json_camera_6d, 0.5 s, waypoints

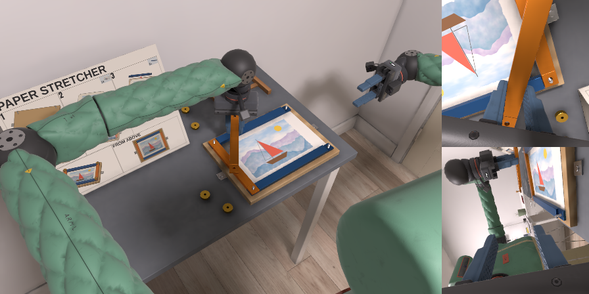R 394 -146 1049, -83 47 -29, 7 61 79, 50. L 38 -52 1041, -1 65 76, -100 -3 1, 23. Base. Camera 1640, 1 -65 -76
{"right": {"position": [0.394, -0.146, 1.049], "rotation": [-0.551, -0.636, 0.539, 0.069, 0.610, 0.790], "gripper": 0.050}, "left": {"position": [0.038, -0.052, 1.041], "rotation": [-0.032, 0.755, -0.655, -0.999, -0.030, 0.014], "gripper": 0.023}, "base": [0.000, 0.000, 0.000]}

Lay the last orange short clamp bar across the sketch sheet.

{"right": {"position": [0.395, -0.146, 1.050], "rotation": [-0.551, -0.637, 0.540, 0.068, 0.610, 0.789], "gripper": 0.050}, "left": {"position": [0.208, -0.115, 1.098], "rotation": [0.522, 0.652, -0.550, -0.853, 0.390, -0.347], "gripper": 0.000}, "base": [0.000, 0.000, 0.000]}
